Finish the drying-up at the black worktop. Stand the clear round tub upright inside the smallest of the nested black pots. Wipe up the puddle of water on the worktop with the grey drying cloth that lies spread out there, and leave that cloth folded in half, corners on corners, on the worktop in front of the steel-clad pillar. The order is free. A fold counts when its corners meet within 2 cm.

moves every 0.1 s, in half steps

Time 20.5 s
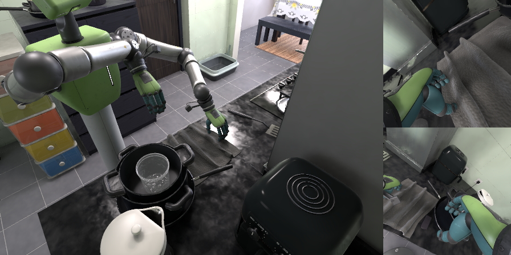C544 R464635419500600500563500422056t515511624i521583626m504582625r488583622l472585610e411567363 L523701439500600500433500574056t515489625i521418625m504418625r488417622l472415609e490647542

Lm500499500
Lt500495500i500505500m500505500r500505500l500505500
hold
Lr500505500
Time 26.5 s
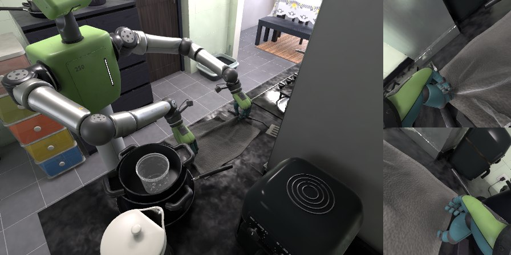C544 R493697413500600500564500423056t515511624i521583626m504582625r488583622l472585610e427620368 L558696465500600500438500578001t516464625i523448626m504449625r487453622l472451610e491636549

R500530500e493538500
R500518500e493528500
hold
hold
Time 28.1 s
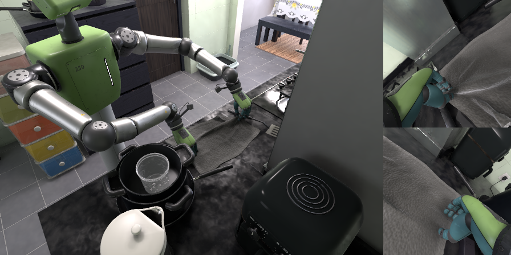C544 R493701413500600500564500423037t514517624i521570626m504569625r488567622l472574610e426626368 L558696465500600500438500578001t516464625i523448626m504449625r487453622l472451610e491636549

Rt501506500i500494500m500496501r500495500l500496500
Ri500494500m500496500r500495500l500496500
Rt500506500i500494500m500495500r500495500l500495500
Rt500506500i500493500m500495500r500495500l500495500
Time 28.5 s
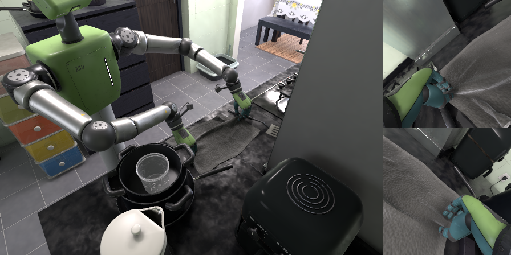C544 R493701413500600500564499423027t515521625i521564626m504564625r488560622l472569610e426626368 L558696465500600500438500578001t516464625i523448626m504449625r487453622l472451610e491636549

Rt500506500i500493500m500495500r500495500l500494500
Rt500506500i500493499m500495500r500494500l500494500
Rt500507500i500493499m500495500r500494500l500494500
Rt500507499i500493499m500495500r500494500l500494500
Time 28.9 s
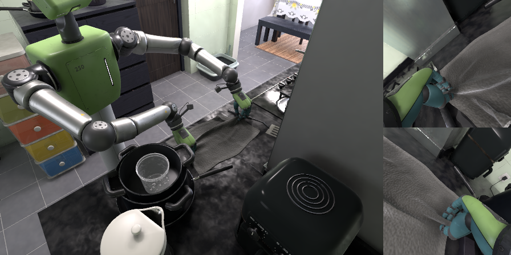C544 R493701413500600500564500423015t515526625i521556625m504557625r488554622l472562610e426626368 L558696465500600500438500578001t516464625i523448626m504449625r487453622l472451610e491636549

Rt500507500m500495500r500494500l500494500
R498510499t501507500i500495500m500496501r500495500l501494500
Rt501506500i500495500m500496501l501493499
Rt501502499i500495499m500495500l500494499
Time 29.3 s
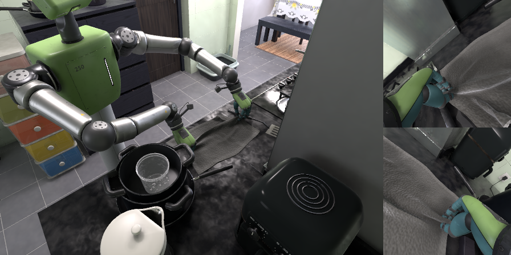C544 R493701413500600500564500423006t514531625i521551626m504552626r488547622l473554610e426626368 L558696465500600500438500578001t516464625i523448626m504449625r487453622l472451610e491636549

Rt501506498i500498499m500499499l500495500 L501500498
Rt502518495i499492497m500497498l500497500
Rt503530490i499487495m500495497
Rt505537485i499484493m501492496
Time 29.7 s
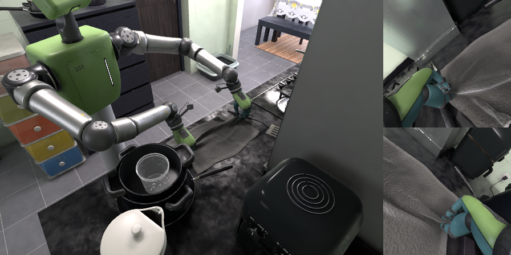C544 R493701413500600500564500423002t514532625i521548625m504549625r488547622l472549609e426626368 L558696465500600500438500578001t516464625i523448626m504449625r487453622l472451610e491636549

hold
Rt504535485i497483492m501492496
R497506498 L500500500
R497496498 L499492502
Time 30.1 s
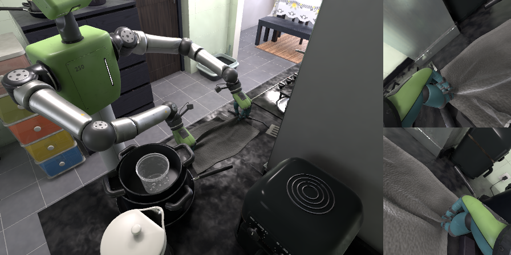C544 R493701413500600500564500423000t514534625i521549625m505549625r488547622l472549609e426626368 L558696465500600500438500578001t516464625i523448626m504449625r487453622l472451610e491636549

R496480499500502500500 L498480503
R491452503m500491496 L494462505
R488428506500502500500 L490448510
R486416513e503452492 L486438517
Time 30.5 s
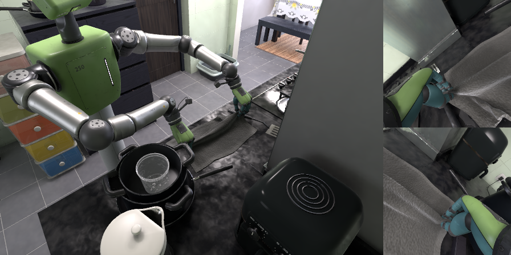C544 R491691414500600500563500422000t514534625i521549625m504549625r488547622l472549609e426621366 L557688466500600500437500578001t516464625i524448626m504449625r487453622l472451610e490633552

R484416520t505535484i497482491e505450496 L480434522
R478418528e506456502 L473428532502498501500
R472424537499498502500m501491495e507462507 L469428542
R469440542499496502500i496481491m501490495e508470510 L463440550500496500500
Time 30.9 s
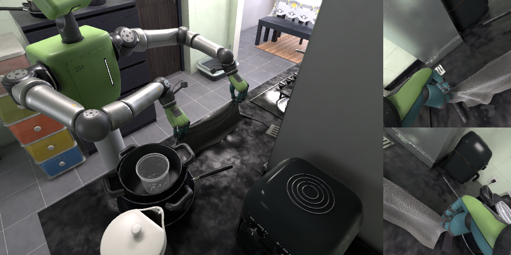C544 R487673420500600500563500423000t515535625i523549625m504550626r488547622l472549609e427611366 L551673473500600500437500577001t516464625i524448626m504449625r487453622l472451610e486623560

R467454545500494500500e508476513 L456452557499494502500
R461468549500492500500 L448468564499492502500
R460482550500492500500 L443482568500492500500
R463490550500492500500 L445490566500492500500
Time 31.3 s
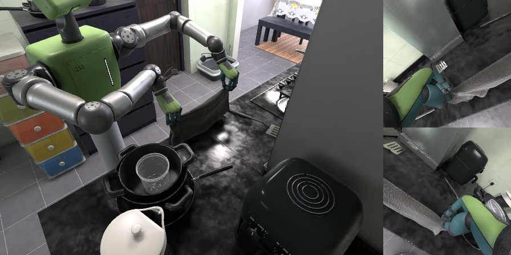C544 R479666430501600500567499426000t515535625i522549625m505549626r488547622l472549609e429608370 L540666487501600500432500573001t516464625i524448626m504449625r487453622l472451610e475606573

R465494544501492503500 L451492561499494502500
R476496532501494503500 L464496545499496502500e455448523
R485498519500496500500 L478498528502496501500
R493498510 L491498513
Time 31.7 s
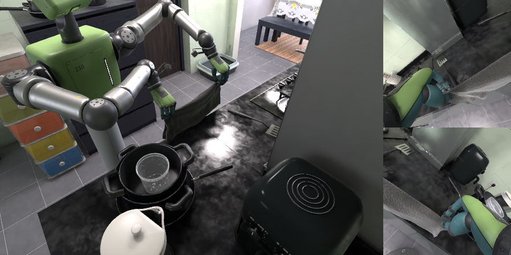C544 R473664438500600500571500429000t515535625i522549625m505549626r488547622l472549609e431609374 L532665497500600500429500570001t516464625i524448626m504449625r487453622l472451610e464593579

R498500503
hold
hold
hold
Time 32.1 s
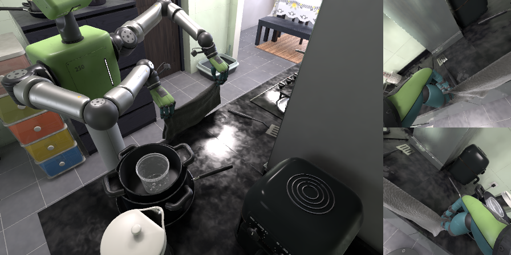C544 R473664438500600500571500430000t515535625i522549625m505549626r488547622l472549609e431609374 L532664498500600500429500570001t516464625i524448626m504449625r487453622l472451610e464593579

hold
hold
hold
hold
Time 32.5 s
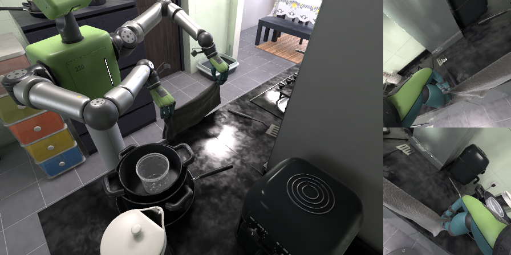C544 R473664438500600500571500429000t515535625i522549625m505549626r488547622l472549609e431609374 L532664498500600500429500570001t516464625i524448626m504449625r487453622l472451610e464593579

hold
hold
hold
hold
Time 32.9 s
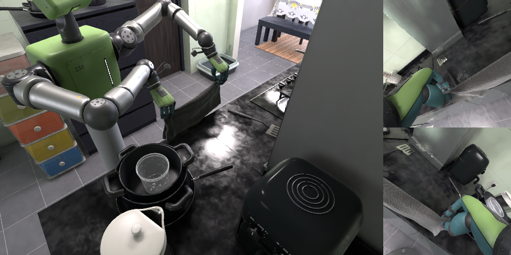C544 R473664438500600500571500429000t515535625i522549625m505549626r488547622l472549609e431609374 L532664498500600500429500570001t516464625i524448626m504449625r487453622l472451610e464593579

hold
hold
hold
hold
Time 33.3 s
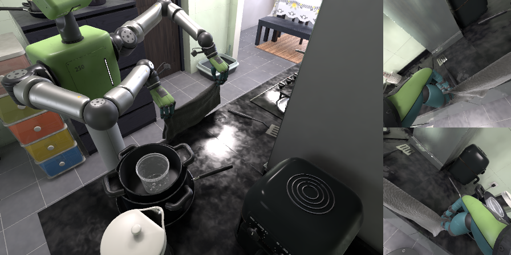C544 R473664438500600500571500429000t515535625i522549625m505549626r488547622l472549609e431609374 L532664498500600500429500570001t516464625i524448626m504449625r487453622l472451610e464593579

hold
hold
hold
hold
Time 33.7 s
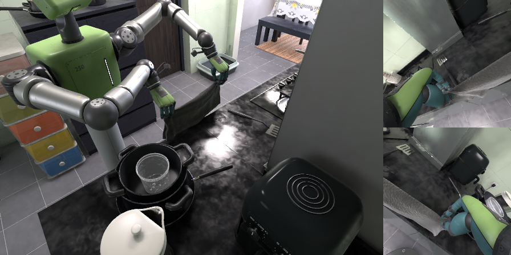C544 R473664438500600500571500429000t515535625i522549625m505549626r488547622l472549609e431609374 L532664498500600500429500570001t516464625i524448626m504449625r487453622l472451610e464593579

hold
hold
hold
R503510495 L505510493
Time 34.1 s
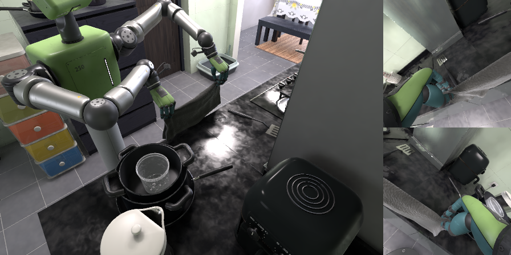C544 R473664438500600500571500429000t515535625i522549625m505549626r488547622l472549609e431609374 L532664498500600500429500570001t516464625i524448626m504449625r487453622l472451610e464593579

R510522490 L512524486
R520540478 L521542476500502500500
R527554468500502500500e488550482 L530556467
R533558462e480576479 L536562459
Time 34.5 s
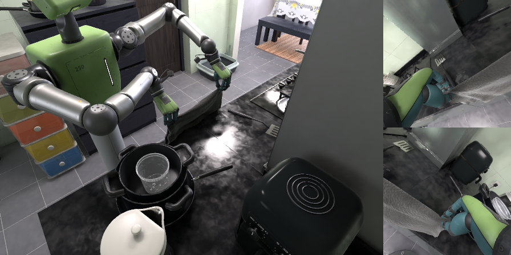C544 R476673434500600500570500429000t515535625i522549625m505549626r488547622l472549609e430615371 L536673493500600500430500571001t516464625i524448626m504449625r487453622l472451610e471601576

R536558459500502500500e479568481 L539560454500502500500
R536558459e484540484 L542558454
R536556459501502498500e487524486 L542556454500502500500
R536550459501504498500e490518490 L542552454
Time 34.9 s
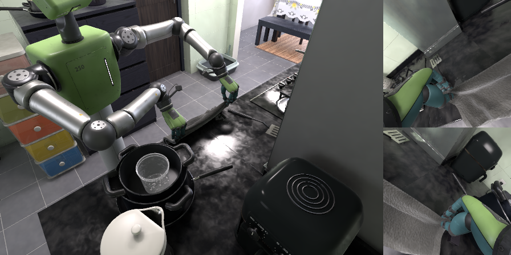C544 R484685425500600500570500428000t515535625i522549625m505549626r488547622l472549609e426625368 L545686483499600500431499572001t516464625i524448626m504449625r487453622l472451610e481617568

R533544460500504500500 L542546454499504497500
R531532463500506500500 L540532452499506497500
R527518468501508498500 L540516452500506500500
R526510469500508500500 L540508452500508500500
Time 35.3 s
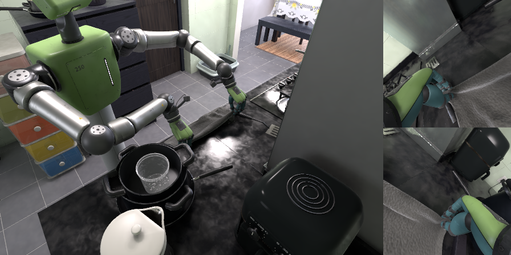C544 R491693416500600500566500425000t515535625i522549625m505549626r488547622l472549609e425628367 L554694472499600500434500575001t516464625i524448626m504449625r487453622l472451610e488630557

R525506471500508500500 L540504452501508498500
R524504473499508497500 L539502451500508500500
R523504470498508499500e502496501 L539502451500508500500
R525504471500508500500e503494502 L540504452498508499500
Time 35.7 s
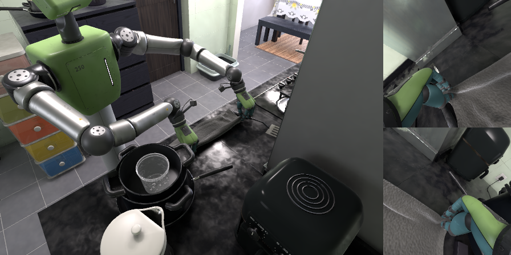C544 R497694410500600500561500421000t515535625i522549625m505550626r488547622l472549609e425629367 L563694461499600500439499579001t516464625i524448626m504449625r487453622l472451610e494637544

R524506473500508500500 L538508456498508499500
R520510478500508500500 L533510460501508498500
R518514481501506498500 L527514465501506498500
R512514486 L518514478
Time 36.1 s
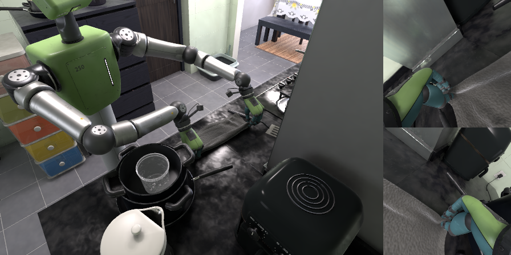C544 R502696405500600500557500418000t515535625i522549625m505550626r488547622l472549609e425630368 L570697452500600500443500582001t516464625i524448626m504449625r487453622l472451610e498641531

R506510492498502499500 L511510488
R502506497 L505506496
R501502498500500500500
hold
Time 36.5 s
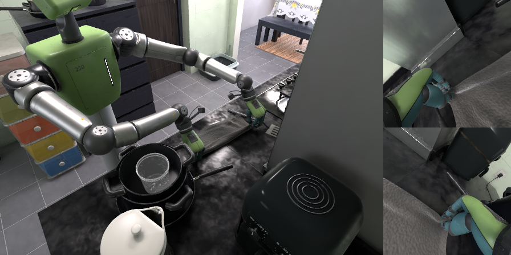C544 R502698403500600500556500417000t515535625i522549625m505550626r488547622l472549609e425630368 L572698451500600500443500582000t516464625i524448626m504449625r487453622l472451610e498641528

hold
hold
Re502492501
R499500502e510470502
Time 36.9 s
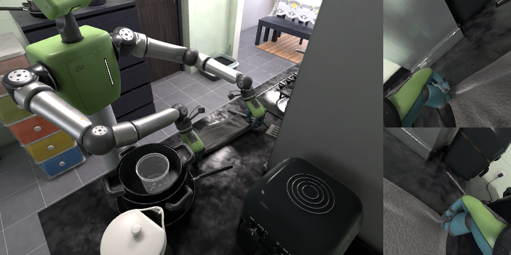C544 R502698403500600500556500417000t515535625i522549625m505550626r488547622l472549609e425630368 L572698451500600500443500582000t516464625i524448626m504449625r487453622l472451610e498641529

Re517446507
R500500500e519436511
Re519436515
Re520436521
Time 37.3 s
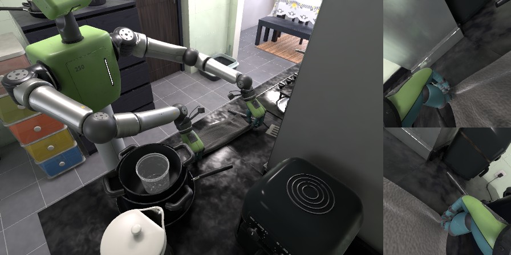C544 R502698403501600500556500417000t515535625i522549625m505550626r488547622l472549609e429617371 L572698451500600500443500582000t516464625i524448626m504449625r487453622l472451610e498641529

Re517440524
hold
Re504486508
hold
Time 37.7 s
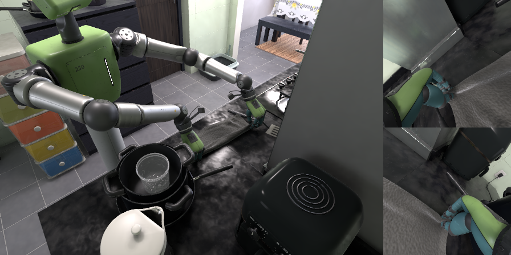C544 R502698403500600500556500417000t515535625i522549625m505550626r488547622l472549609e431609374 L572698451500600500443500582000t516464625i524448626m504449625r487453622l472451610e498641529

hold
hold
hold
R495500497 L497500498
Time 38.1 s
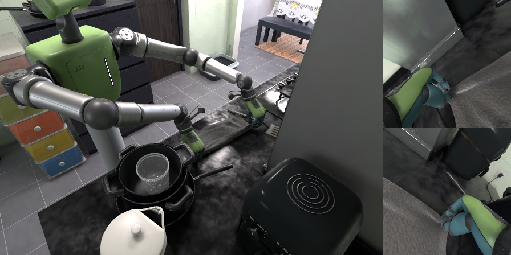C544 R502698404500600500556500417000t515535625i522549625m505550626r488547622l472549609e432608374 L572698451500600500443500582000t516464625i524448626m504449625r487453622l472451610e498641529

R492500494e493510485 L492500494
R486500488e489516478 L485500490500502500500
R480500486e485512475 L482500487
R477500484e484510474 L479500485
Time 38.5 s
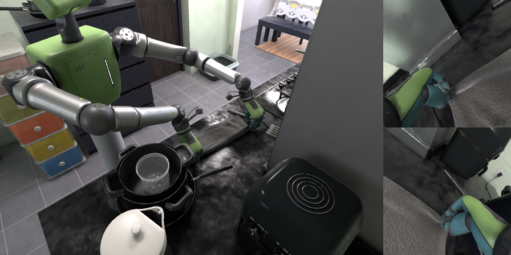C544 R499698401500600500556500417000t515535625i522549625m505550626r488547622l472549609e429610370 L569698448500600500444500583000t516464625i524448626m504449625r487453622l472451610e498642529

R479500488e484512474 L479500485
R485502490e486512481 L484500489
R490502493e490512486 L490500493
R495500497e494508491
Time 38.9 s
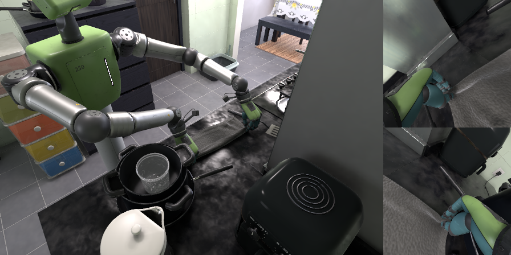C544 R496698399500600500556500417000t515535625i522549625m505550626r488547622l472549609e426613365 L565698446500600500444500583000t516464625i524448626m504449625r487453622l472451610e497642530

hold
hold
R503500502 L503500502
R508500506 L508500506
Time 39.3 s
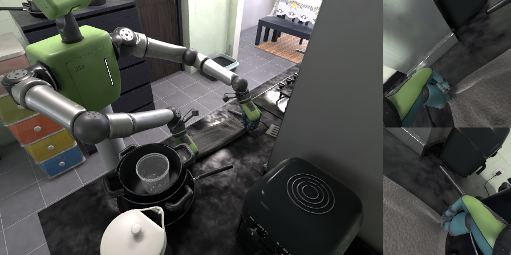C544 R496698399500600500556500417000t515535625i522549625m505550626r488547622l472549609e426613365 L565698446500600500444500583000t516464625i524448626m504449625r487453622l472451610e497642530

R513500509 L515500510e504492498
R516500511 L516500511
R516500511 L515498510
R512500508t504534485e504514508 L510500507t503467485i496518492
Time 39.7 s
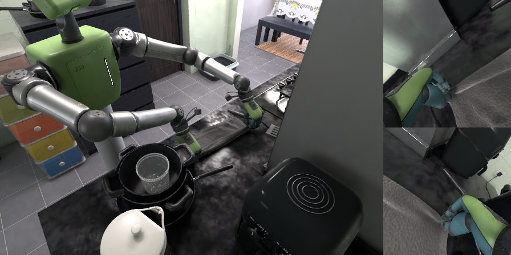C544 R499698401500600500556500417000t515535625i522549625m505550626r488547622l472549609e428614368 L568698448500600500444500583000t516464625i524448626m504449625r487453622l472451610e498641530

R505500503t503525490i498490496m499496497r499505500l499504501e499514502 L507500505t502476490i496511495m500503497r500495500l499495500
Rt501507497i499505499m498509499r500512500l499510501 Lt500494497i498497499m500493500r500488500l499488501
Rt500494500i499514501m499513500r500516501l499517501 Lt500508500i501488500m500489500r499484501l500483500
Rt501491500i499516500m500512500r500517501l500513500 Lt500510500i501486500m500487500r500483501
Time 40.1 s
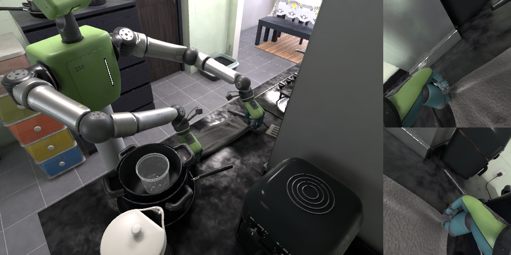C544 R500698402500600500556500417004t514537624i522555626m504557625r487557622l471558610e428616368 L569698449500600500444500583006t515464624i521443626m504443625r487443622l471441610e498641530

Rt501488501i499515499m500511500r500510499l501507499 Lt500512501i501487499m500489501r500490499l501494499
Rt500494500i499507499m500506500r500504499l501505499 Lt500506500i500495499m500495500l501495499
Rt500499500i500501500m500503500 Lt500501500i500500499m500499500
R500498500t500499500i500500501m500502500r500502500l500505500 Lt500501500i499500500m500498500r500498500l500495500
